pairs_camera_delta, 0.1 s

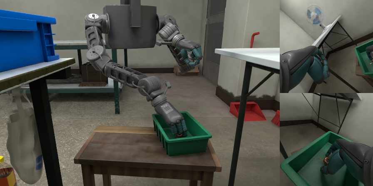R 157 158 757, 32 86 40, 42 25 -87, 24, tips 15 19 124, 15 74 125, 6 43 73, -10 40 66. L 246 -117 849, 35 93 9, -51 11 85, 0, tips 17 -39 105, 20 -52 107, 7 -44 65, -10 -42 57. Base. Camera 814, -2 -96 -29

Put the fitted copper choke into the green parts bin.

R: position x=+0 y=-2 z=-1 grip=+1 thumb thumb_x=+0 thumb_y=+0 thumb_z=+0 index index_x=+0 index_y=+0 index_z=+0 middle middle_x=+0 middle_y=+0 middle_z=+0 ring ring_x=+0 ring_y=+0 ring_z=+0 | L: position x=+0 y=+0 z=+0 thumb thumb_x=+3 thumb_y=-18 thumb_z=-12 index index_x=+3 index_y=+17 index_z=-13 middle middle_x=+0 middle_y=+0 middle_z=+2 ring ring_x=+0 ring_y=+1 ring_z=+2 | base forward=+0 left=+0 turn_left=+0.0
